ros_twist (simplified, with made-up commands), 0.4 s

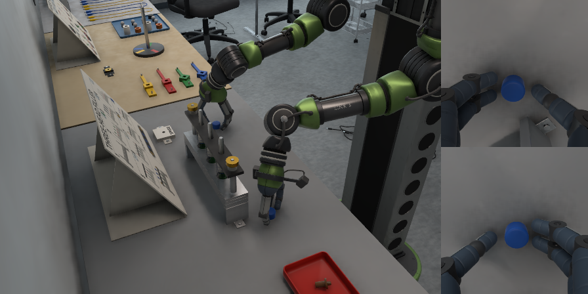R 407 -258 818, -1 1 -100, -69 72 2, 40, tips 0 -29 145, 12 28 146, -12 28 147. L 446 175 818, -1 -1 -100, 72 69 -2, 40, tips 0 29 146, 12 -28 147, -12 -28 146. Base. Camera 817 795 1549, -30 -75 -59, -91 40 -5

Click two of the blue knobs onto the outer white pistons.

right_twist: {linear: {x: 0.001, y: 0.003, z: 0.001}, angular: {x: 0.00, y: 0.00, z: 0.00}}
right_gripper: {position: 0.035}
right_thumb: {thumb_x: 0.000, thumb_y: 0.011, thumb_z: 0.000}
right_index: {index_x: 0.000, index_y: -0.008, index_z: 0.000}
right_middle: {middle_x: 0.000, middle_y: -0.013, middle_z: -0.002}
left_twist: {linear: {x: 0.000, y: 0.000, z: 0.000}, angular: {x: 0.00, y: 0.00, z: 0.00}}
left_gripper: {position: 0.034}
left_thumb: {thumb_x: 0.000, thumb_y: -0.013, thumb_z: 0.000}
left_index: {index_x: 0.000, index_y: 0.010, index_z: 0.000}
left_middle: {middle_x: 0.000, middle_y: 0.007, middle_z: 0.003}
cmd_vel: {linear: {x: 0.000, y: 0.000}, angular: {z: 0.000}}
